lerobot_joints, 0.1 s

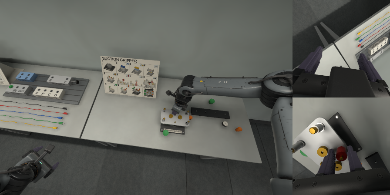R joints 90 40 -124 93 -57 -2 -82, 481 -274 117, 0 0 -100, 69 -72 0, 33. L joints 121 91 -139 139 -70 -41 -104, 348 423 243, 41 24 -88, 73 49 47, 94. Torso joints 535. Base. Camera 224 -15 850, 47 -11 -87, -22 -98 0
{"right_j1.pos": 90.1, "right_j2.pos": 40.0, "right_j3.pos": -123.5, "right_j4.pos": 92.7, "right_j5.pos": -56.8, "right_j6.pos": -1.5, "right_j7.pos": -81.7, "right_grip.pos": 35, "left_j1.pos": 120.7, "left_j2.pos": 90.6, "left_j3.pos": -138.6, "left_j4.pos": 138.7, "left_j5.pos": -70.1, "left_j6.pos": -40.8, "left_j7.pos": -103.8, "left_grip.pos": 100, "t1.pos": 534.6, "forward.pos": 0.0, "left.pos": 0.0, "turn_left.pos": 0.0}

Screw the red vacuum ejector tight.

{"right_j1.pos": 90.3, "right_j2.pos": 40.3, "right_j3.pos": -123.6, "right_j4.pos": 93.0, "right_j5.pos": -56.8, "right_j6.pos": -1.6, "right_j7.pos": -109.2, "right_grip.pos": 35, "left_j1.pos": 120.9, "left_j2.pos": 90.6, "left_j3.pos": -138.4, "left_j4.pos": 138.9, "left_j5.pos": -70.6, "left_j6.pos": -40.6, "left_j7.pos": -103.5, "left_grip.pos": 100, "t1.pos": 533.0, "forward.pos": 0.0, "left.pos": 0.2, "turn_left.pos": 0.0}
